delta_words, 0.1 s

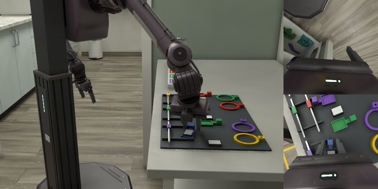R 162 460 999, 17 87 47, 94 0 -35, 35. L -328 667 1852, 22 96 19, -65 0 76, 110. Base. Camera 1305, 0 33 94, 100 1 0

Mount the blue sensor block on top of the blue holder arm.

R down 1 tipaway 0 close 35 L right 0 B500500500
